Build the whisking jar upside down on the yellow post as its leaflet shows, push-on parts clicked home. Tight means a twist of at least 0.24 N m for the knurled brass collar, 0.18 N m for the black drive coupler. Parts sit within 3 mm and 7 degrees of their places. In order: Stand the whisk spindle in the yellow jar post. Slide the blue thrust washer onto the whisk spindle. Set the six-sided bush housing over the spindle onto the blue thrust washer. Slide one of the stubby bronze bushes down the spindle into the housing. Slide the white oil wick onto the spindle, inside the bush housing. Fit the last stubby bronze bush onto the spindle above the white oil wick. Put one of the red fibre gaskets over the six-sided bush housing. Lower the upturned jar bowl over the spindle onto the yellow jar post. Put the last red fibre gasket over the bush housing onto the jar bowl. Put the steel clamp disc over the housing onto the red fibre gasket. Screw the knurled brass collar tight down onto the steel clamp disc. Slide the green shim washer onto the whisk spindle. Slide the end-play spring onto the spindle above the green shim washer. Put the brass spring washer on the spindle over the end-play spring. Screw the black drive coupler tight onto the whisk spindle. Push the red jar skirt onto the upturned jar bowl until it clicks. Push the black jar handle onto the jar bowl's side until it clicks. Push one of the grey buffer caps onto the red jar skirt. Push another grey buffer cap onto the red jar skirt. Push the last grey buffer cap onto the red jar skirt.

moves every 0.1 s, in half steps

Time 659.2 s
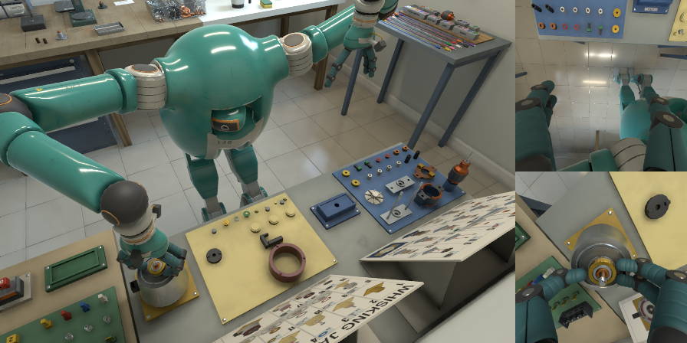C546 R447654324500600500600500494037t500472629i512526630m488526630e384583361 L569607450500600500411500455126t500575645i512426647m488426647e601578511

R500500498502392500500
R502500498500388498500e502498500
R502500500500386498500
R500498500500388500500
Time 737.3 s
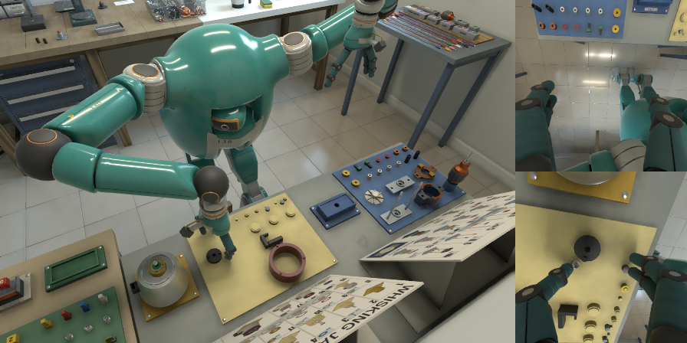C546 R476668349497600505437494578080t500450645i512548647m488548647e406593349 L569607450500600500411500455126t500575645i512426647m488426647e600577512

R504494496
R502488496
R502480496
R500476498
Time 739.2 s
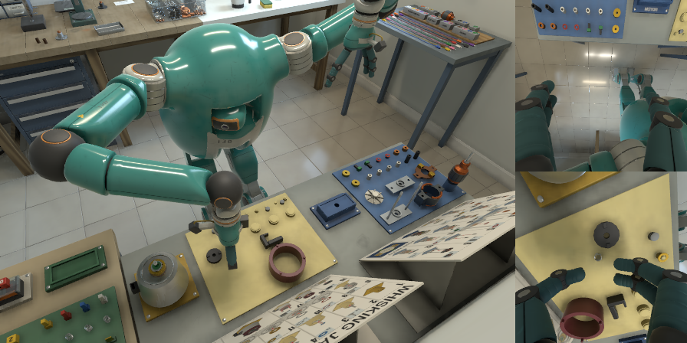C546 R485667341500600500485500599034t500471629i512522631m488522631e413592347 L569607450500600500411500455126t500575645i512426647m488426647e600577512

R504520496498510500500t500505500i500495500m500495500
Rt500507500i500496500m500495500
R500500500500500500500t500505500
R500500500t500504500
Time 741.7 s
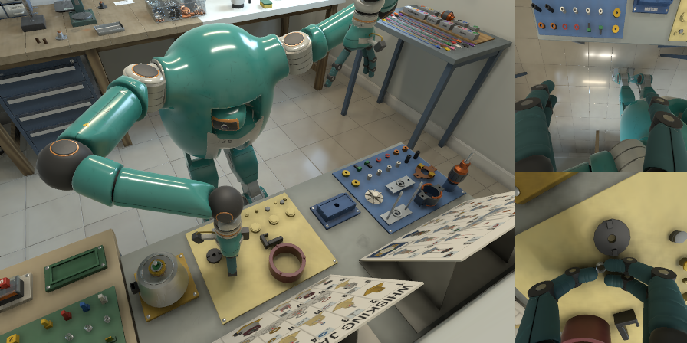C546 R486676340501600500487500599007t500487629i512512630m488510630e414597347 L569607450500600500411500455126t500575645i512426647m488426647e600577512

Rt500498500i500501500m500495500
Ri500501500m500495500
R500500500t500501500i500499500m500500499
R500500500t500503499i500497499m500501499
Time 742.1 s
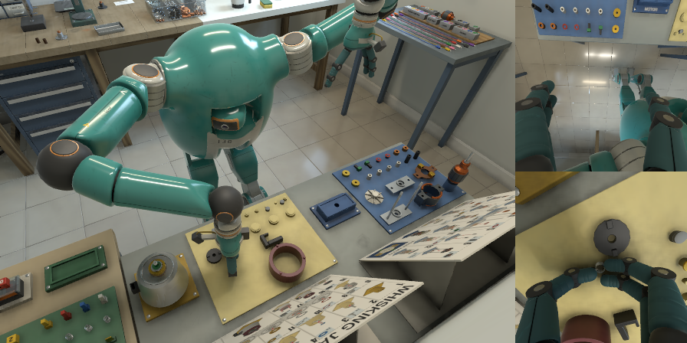C546 R486676340500600500487500599005t500486629i512512631m488506630e414597347 L569607450500600500411500455126t500575645i512426647m488426647e600577512

hold
R500502500
hold
hold
Rm500499500
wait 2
R500494500
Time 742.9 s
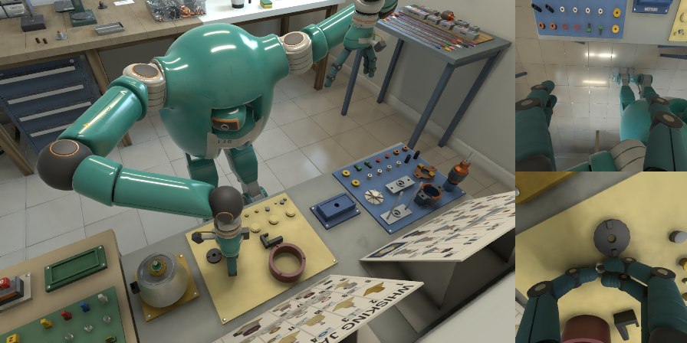C546 R486676340500600500487500599005t500487629i512511630m488507629e414597347 L569607450500600500411500455126t500575645i512426647m488426647e600577512

R498482498
R492460496
R484446492
R460440483
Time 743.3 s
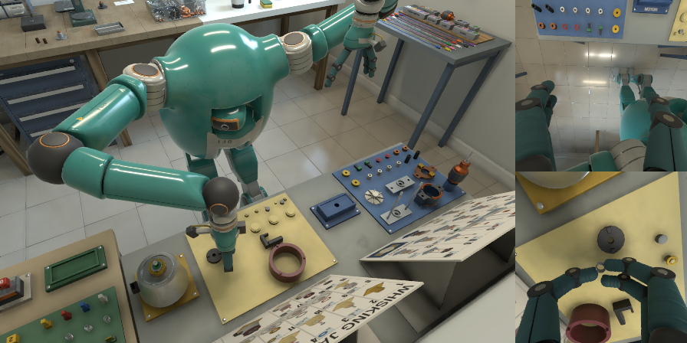C546 R483667339501600500487500599005t500487629i512511630m488507629e412594347 L569607450500600500411500455126t500575645i512426647m488426647e600577512

R437436474500500502500
R425438470
R425438468
R425436468
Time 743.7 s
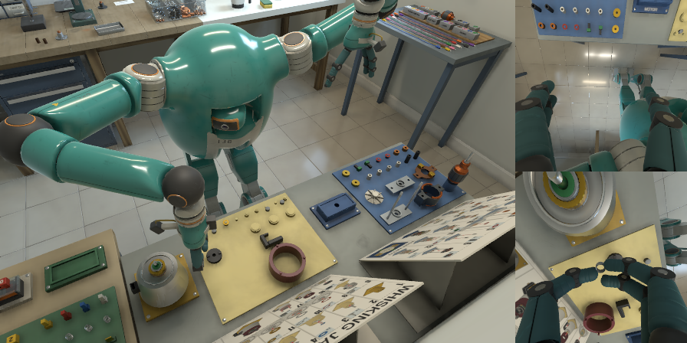C546 R467653333500600500487500599005t500487629i512511630m488507629e398588352 L569607450500600500411500455126t500575645i512426647m488426647e600577512

R427436468
R427438470
R429444472
R447470477
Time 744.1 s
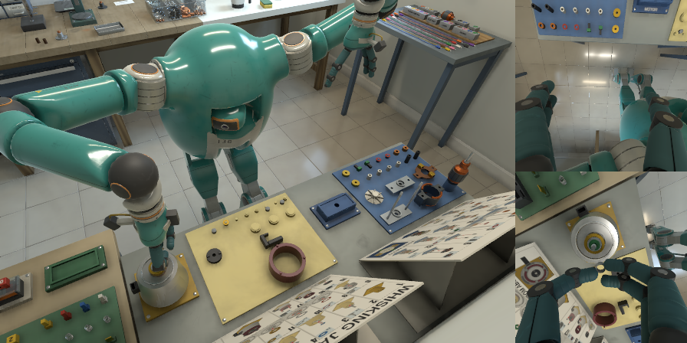C546 R452641327500600500487500599005t500487629i512511630m488507629e386584359 L569607450500600500411500455126t500575645i512426647m488426647e600577512

R468496487
R488506494
hold
hold
R500500500
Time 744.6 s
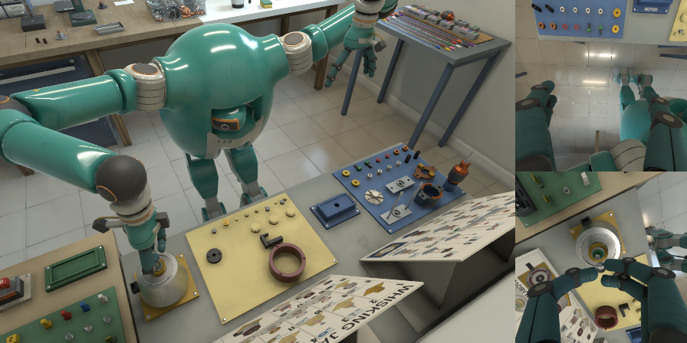C546 R449641325500600500487500599005t500487629i512511630m488507629e384584361 L569607450500600500411500455126t500575645i512426647m488426647e600577512

hold
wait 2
R500508498e502496500
R498516494e502496500
R498518494
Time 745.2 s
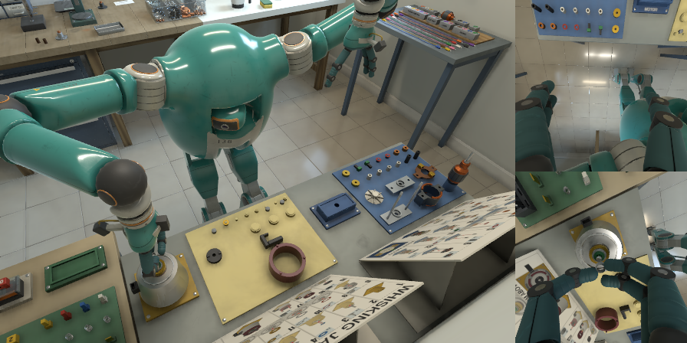C546 R449643325500600500487500599005t500487629i512511630m488507629e384583361 L569607450500600500411500455126t500575645i512426647m488426647e600577512

R498516494
R500514496
R500510498
R500510500
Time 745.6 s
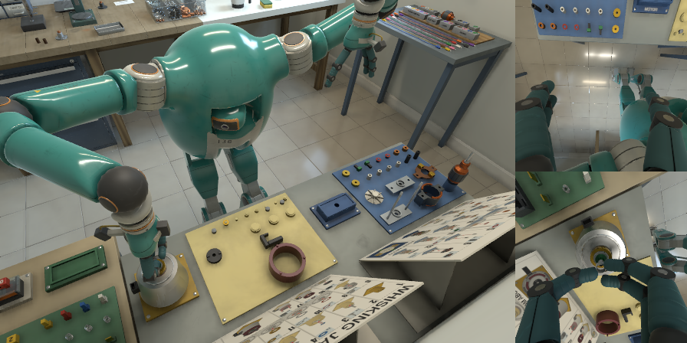C546 R449646324500600500487500599005t500487629i512511630m488507629e384584360 L569607450500600500411500455126t500575645i512426647m488426647e600577512

R500510502
R500514500
R500518500
R500518500
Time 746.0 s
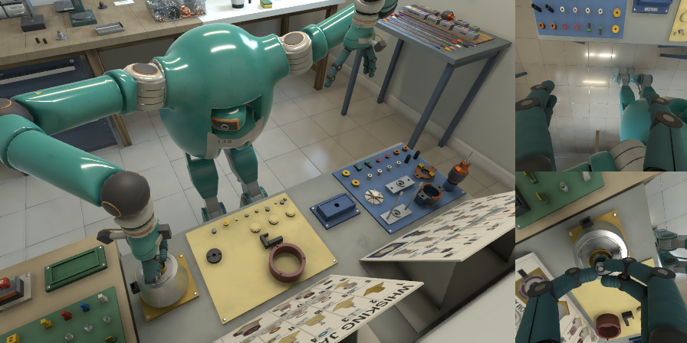C546 R449649324500600500487500599005t500487629i512511630m488507629e384585360 L569607450500600500411500455126t500575645i512426647m488426647e600577512

R500514500t500501499i500498499
Rt500501500i500499500
Rt500499500i500501500m500501500
Rt500498500i500502500m500503500
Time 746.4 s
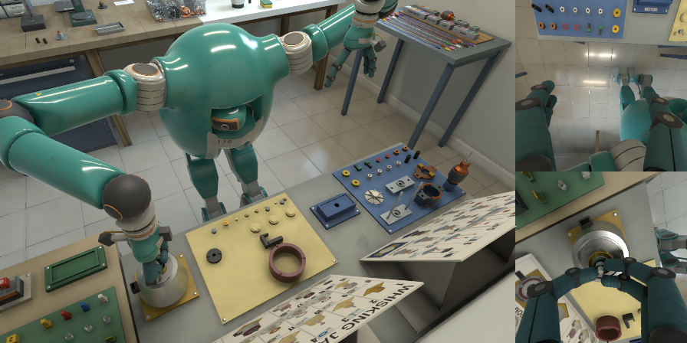C546 R449651324500600500487500599006t500487629i512512631m488507629e384586360 L569607450500600500411500455126t500575645i512426647m488426647e600577512

Rt500496500i500504500m500504500
hold
Rt500499500i500501500m500505501
hold
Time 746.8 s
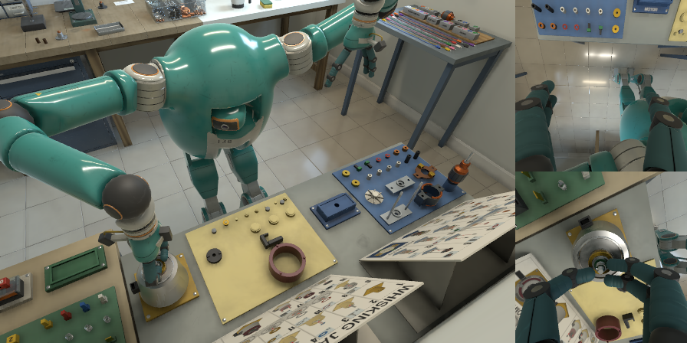C546 R449650324500600500487500599012t500484629i512515631m488512630e384586360 L569607450500600500411500455126t500575645i512426647m488426647e600577512

Rm500504501
hold
hold
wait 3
R500478502
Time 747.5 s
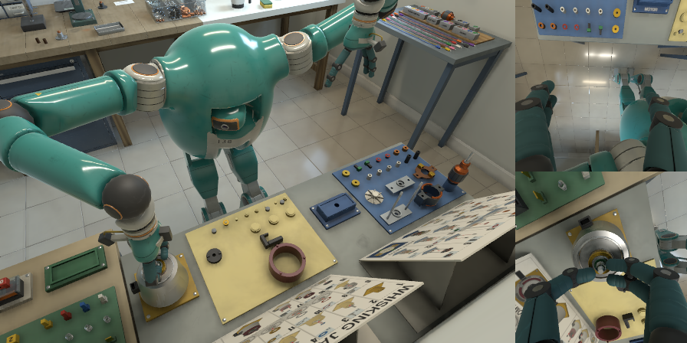C546 R449650324500600500487500599013t500484629i512514631m488514630e384586360 L569607450500600500411500455126t500575645i512426647m488426647e600577512

R504458506t500498500i500503500m500502500
R521466527500494500500
R539490553500486500500i500502500m500502500
R552518571500482500500
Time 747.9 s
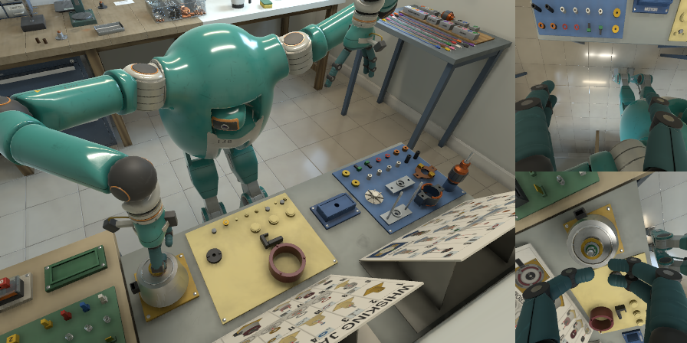C546 R452644328500600500484500599016t500483629i512517631m488516630e385584360 L569607450500600500411500455126t500575645i512426647m488426647e600577512

R556534579500482500500
R556542581502482500500e535506479
R556542579502482500500e543504477
R556542579500482500500
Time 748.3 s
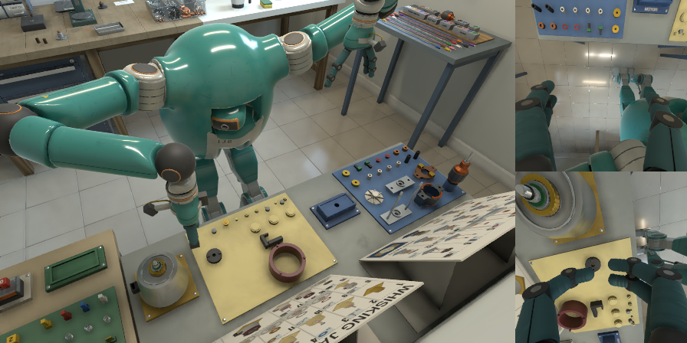C546 R465653347499600500469500595017t500482629i512517631m488517630e393585355 L569607450500600500411500455126t500575645i512426647m488426647e600577512

R556542579500482498500
R556542579502482498500
R554542575502482500500
R537540553500488500500
